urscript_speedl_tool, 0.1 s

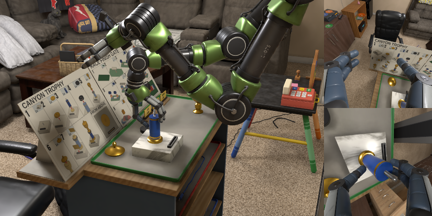R -38 689 1412, 48 85 -20, 79 -52 -32, 54, tips 0 -36 146, 12 35 147, -12 35 146. L -220 386 1239, -80 57 17, 20 0 98, 87, tips 0 53 146, 12 -51 147, -12 -52 147. Base. Camera 1614, 0 41 91, 100 1 0

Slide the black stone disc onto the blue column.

speedl(in_tool([0.000, 0.000, 0.000, 0.00, 0.00, 0.00]), a=5) # right
rq_move(157) # right
set_thumb([0.000, 0.049, 0.000]) # right
set_index([0.000, -0.051, -0.001]) # right
set_middle([0.000, -0.059, 0.000]) # right
speedl(in_tool([0.000, 0.000, 0.000, 0.00, 0.00, 0.00]), a=5) # left
rq_move(78) # left
set_thumb([0.000, 0.000, 0.000]) # left
set_index([0.000, 0.000, 0.000]) # left
set_middle([0.000, 0.000, 0.000]) # left
set_base([0.000, 0.000, 0.00])
